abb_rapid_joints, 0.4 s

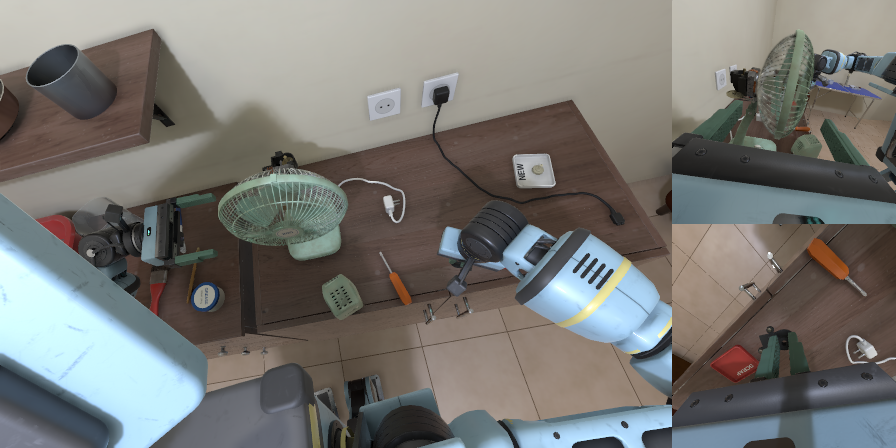R joints 121 103 -107 131 81 -80 64, 305 -457 119, 8 2 -100, 56 82 6, 14. L joints 65 25 -34 101 -66 61 -55, 482 6 285, -9 -99 -7, -100 9 -3, 110. Torso joints 441. Base. Camera 170 -266 786, 42 6 -91, -26 -95 -18
T_ROB_R: MoveAbsJ [121.1,103.2,-107.3,131.4,81.4,-79.9,63.5], vmax, fine, tool0;
T_ROB_R: g_MoveTo 13.7;
T_ROB_L: MoveAbsJ [64.8,25.5,-33.9,100.7,-66.2,61.3,-54.7], vmax, fine, tool0;
T_ROB_L: g_MoveTo 109.7;
Set_torso [440.8];
Set_base [0.0,0.0,0.0];

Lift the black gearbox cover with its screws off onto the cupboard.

T_ROB_R: MoveAbsJ [118.9,108.7,-120.3,131.6,68.7,-69.2,87.3], vmax, fine, tool0;
T_ROB_R: g_MoveTo 8.4;
T_ROB_L: MoveAbsJ [64.2,25.2,-34.0,100.0,-66.0,61.5,-55.7], vmax, fine, tool0;
Set_torso [443.7];
